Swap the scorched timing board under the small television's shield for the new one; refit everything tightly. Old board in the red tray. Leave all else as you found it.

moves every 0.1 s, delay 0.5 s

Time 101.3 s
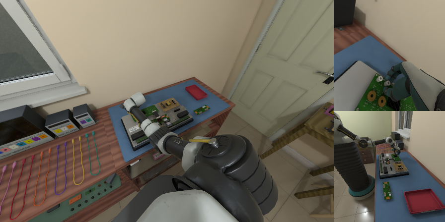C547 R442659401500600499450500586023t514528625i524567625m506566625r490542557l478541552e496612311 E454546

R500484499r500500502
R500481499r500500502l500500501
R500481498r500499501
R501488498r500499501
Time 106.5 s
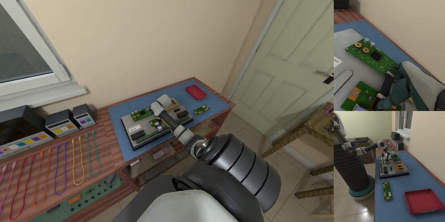C547 R481659394500600500450500586057t515497625i515596625m506544574r490540566l479539560e536623307 E454546

Rt504556487i506445484m500500497r500500497l501501497
R500496498m500500497
R500494499m500500497r500500497l500500498
R500491500t504553487m500500497r500500497l500500498
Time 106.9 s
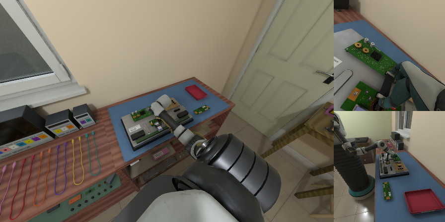C547 R481659394500600500450500586050t515502625i515590626m506544572r490540565l479539559e536623307 E454546

R500488501
R500485501i507442484m500500497r500501497l500501498
R500482500
R500490498m500500497l500501498
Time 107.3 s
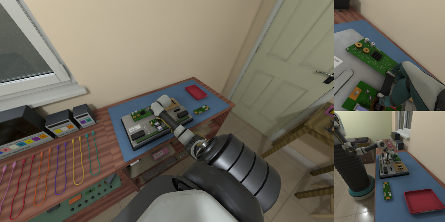C546 R481659394500600499450501586048t514504625i514592625m506544569r491540561l479540555e537623307 E454546

Rt504546490i503445488m500501498r499501499
Rt505539493i501450492l500501499
Rt505535495i501454494r499501499l500501499
Rt504532496i504458496r500501499
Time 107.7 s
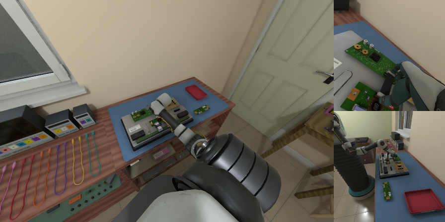C547 R481656394500600500450500586048t515506625i515594624m506544565r491540558l479540553e537622307 E454546

R499496499t503531496i502459496r500502499
R497487500t502528498i503466498
R492478503t500526498i502470498
R479480511500501500500t500524499i501473499
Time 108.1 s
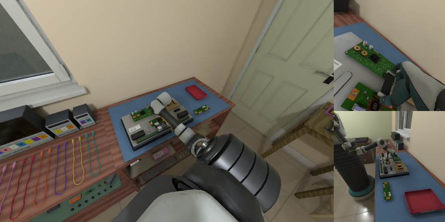C547 R481655394500600500450500587048t515506625i516594624m506545563r490541557l478541551e537622308 E454546

R464489519t500523499i501476499
R457501522500501500500t501521500i502477500
R461508520i502478499
R476517512t500520500i501479499
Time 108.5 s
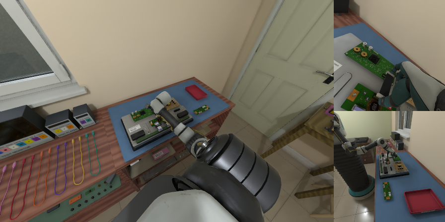C547 R480652394500600500450500587050t516502625i515591625m506545563r490543556l478542551e537622308 E454546

R490523504t500520500
R499522499t500520500i501481500
R502516498
R500507499t501519500
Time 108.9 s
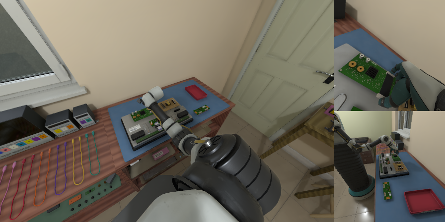C547 R468649402500600499451501587051t515501625i515590625m506545563r490543556l478542551e522619313 E454546

Rt501519500
hold
R500498498
hold
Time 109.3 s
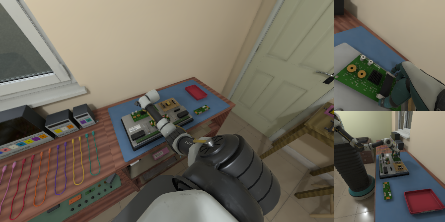C547 R464658404500600499451501587051t515501625i515590625m506545563r490543556l478542551e514617313 E454546

hold
Rt500509501i500490501
Rt500499500i500499500
Rt500498500i500502500
Rt500496500i500504500
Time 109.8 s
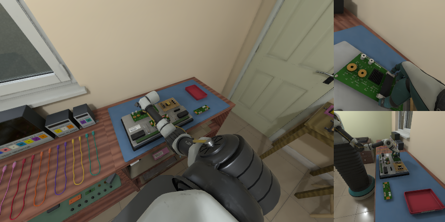C547 R463659404500600500451500587051t515501624i515590626m506545563r490543556l478542551e514617313 E454546

Rt500495500i500507500m500499503r500499502l500499501
Rm500500506r500496503l501497503
R500498499t500499500m500500506r500499505l501498505
Rm500500506r500499503
R500494499m500499505r500501505l500500502
R500487499m500499504r500499505l500500503
R500480499m500500503r500499505
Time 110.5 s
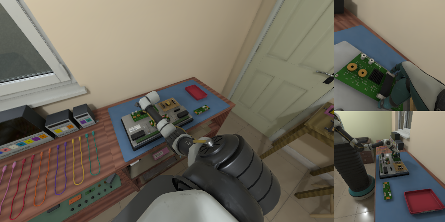C547 R464659404500600500451500587060t515495624i515597626m506544564r490543557l478541551e514618313 E454546

R500478498r500500502l500500503
R500483498r500500501
hold
Rl501500501
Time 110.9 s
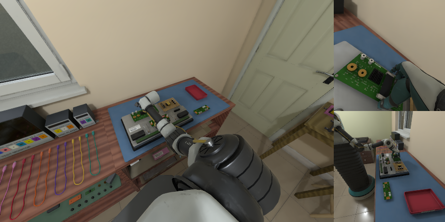C547 R464659404500600500451500587061t515495624i515599625m506544572r490541562l479539556e514618313 E454546

hold
R500498499
R500497499t500506500i500494500
R501491497500498500500t500512500i500488500
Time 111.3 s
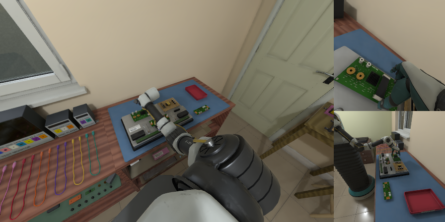C547 R464652404500600500451500587061t515495624i515599625m506544574r490540566l478539559e514617314 E454546

R503486494500495500500
R506487490500489500500i500495500
R509493485500484500500t500513500i501488500m500500499r500500499l500500499
R510497482500480500500t500503500i500496500m500499500r499500500l500499500
R511498481500479500500t501514499i501486499m500500499r500500499l500500499
R510498482500479500500t500497500i500503500m500500501r500500501l500500501
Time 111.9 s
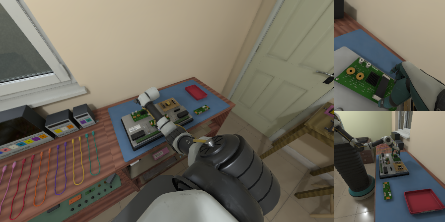C547 R464651404500600500450500587052t515501625i515592626m506544574r490540566l479539559e514617314 E454546

R510498482500479500500t500497500
R510498482500479500500
R511498482500480501500
R511498482499480501500
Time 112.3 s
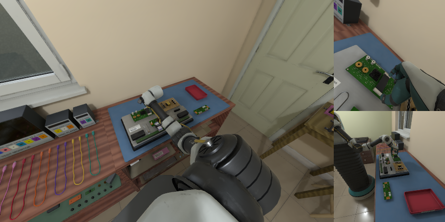C547 R466648399500600500435500576034t515513625i515580626m506544574r490540565l479539559e522618314 E454546

R511498481499479500500
R511498482500479500500
R510498482500479500500
R510499482500480500500
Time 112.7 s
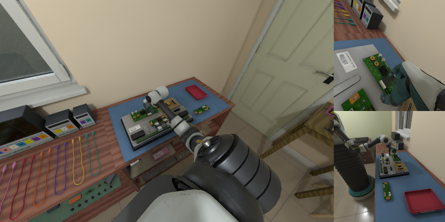C547 R470648393501600500417500555037t515511625i515583626m506544574r490540566l479539560e532618315 E454546

R510498482499479500500
R511498482500479500500
R511498482499479500500
R510498482500480500500
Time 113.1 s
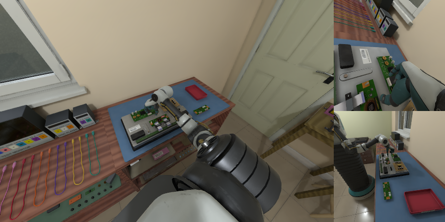C547 R474648386500600500405500530038t515511625i515583626m506544575r490540566l479539560e541615316 E454546

R510498482500480500500
R510499481500479500500
R510499482499479500500
R510499483499479500500
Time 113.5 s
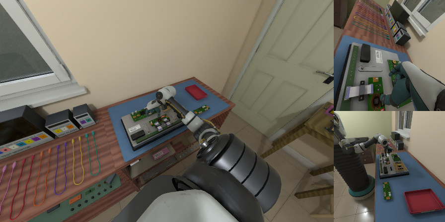C547 R478648379500600500400500503038t515511625i515583626m506544575r490540566l479539560e548612317 E454546

R509500484500481500500
R507506488500486500500
R504511492500492500500
R502509496
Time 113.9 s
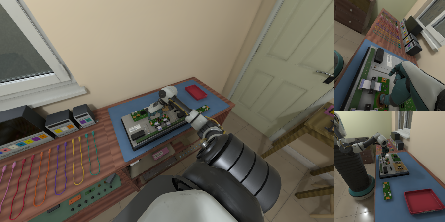C547 R482648373500600500403500475038t515511625i515583626m506544575r490540566l479539560e552610318 E454546

hold
R500499499
hold
hold
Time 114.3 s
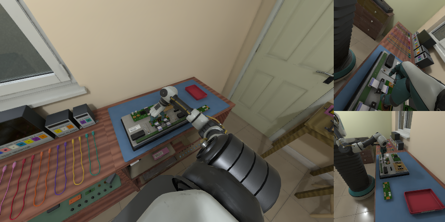C547 R486649367500600500412500452038t515511625i515583626m506544575r490540566l479539560e553609318 E454546

R500504499
R500510499
R500513499
R499510499
R499506499
hold
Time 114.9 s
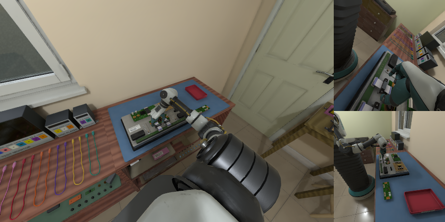C547 R486652366500600500413500450038t515511625i515583626m506544575r490540566l479539560e552610318 E454546

hold
R500498499
hold
Rt500512500i500489500
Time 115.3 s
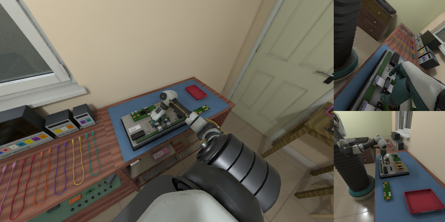C547 R486657366500600500413500450038t515511625i515583626m506544575r490540566l479539560e551612316 E454546

hold
Rt500512500i500488500
Rt501508498i501491498m500500499r500500499l500500499
Rt502528493i503471492m500500497r500500497l500500498
Rt505545482i507455480l501500497
Rt506550478i508451476m500500497r500500497
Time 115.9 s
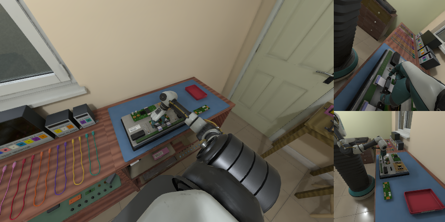C547 R486657366500600500413500450035t515512625i515581626m506544575r490540566l479539560e550612316 E454546

Rt506552477i509450475m500500497r500500497l501501497
R500496499m500500497r500500497
R499493498t506549477m500500497r500500497l500500498
R498490498t506548478i509447475m500500497r500500497l500500498
R498488498
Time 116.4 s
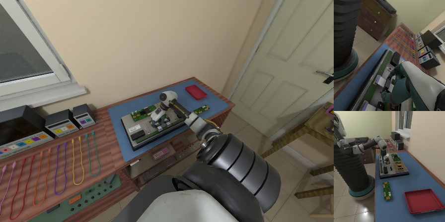C547 R486657366500600500413500450027t515518624i514576625m506544572r490540564l479539558e550612316 E454546

R498487498m500500497r500501497l500501498
R499490498t505545479i509445474m500500497l500501498
R500492499
Rt504543480i509443474m500501498r500501499l500501498
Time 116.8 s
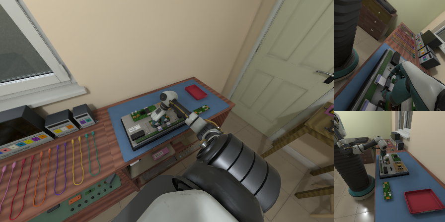C547 R487657366500600500413500450025t515521624i514578625m506544568r490540560l479540555e551612316 E454546

hold
hold
R496490495t505540482i508447479m500501499r499501499
R492483489t504533488i506453485
